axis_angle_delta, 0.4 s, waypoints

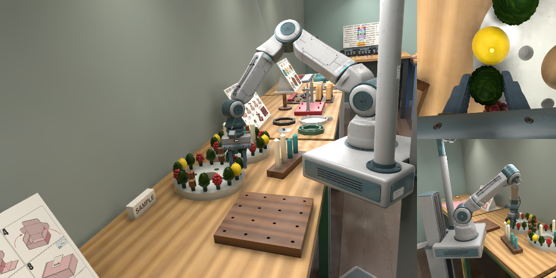R 389 331 68, -7 6 -100, 61 79 0, 39. Base. Camera -549 968 559, 83 -46 -31, -52 -85 -12

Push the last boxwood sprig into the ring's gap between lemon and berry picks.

position: 0.0 0.0 -0.3; rotation: -0.24 0.62 -0.75 0.1; gripper: 5.3
base: 0.0 0.0 0.0
